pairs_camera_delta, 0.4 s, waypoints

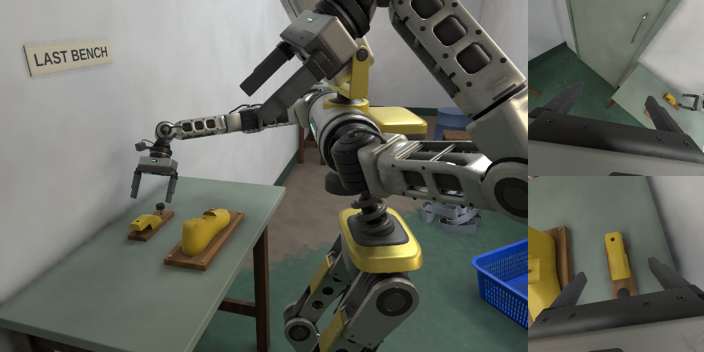R -346 63 1164, -15 96 -22, -96 -9 27, 110. L -7 -100 480, -73 67 17, -20 -45 87, 110. Base. Camera 592, -2 -92 -38

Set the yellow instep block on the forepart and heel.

R: position x=-7 y=+73 z=-1 rotation rx=+0.4 ry=+0.3 rz=+0.3 | L: position x=+0 y=+0 z=+0 | base forward=+0 left=+0 turn_left=+0.0
